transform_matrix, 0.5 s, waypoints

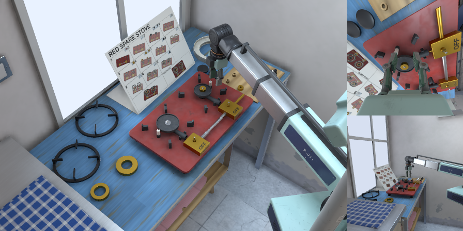R 713 285 124, 0 0 -100, -94 -33 0, 39. Base. Camera -433 630 1241, 65 -9 -75, -14 -99 0
matrix: 0.329 -0.944 0.001 0.713 -0.944 -0.329 0.003 0.285 -0.002 -0.002 -1.000 0.124; gripper: 0.039
base: 0.000 0.000 0.000

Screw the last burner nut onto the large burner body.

matrix: 0.926 -0.378 -0.002 0.732 -0.378 -0.926 -0.004 0.212 0.000 0.005 -1.000 0.124
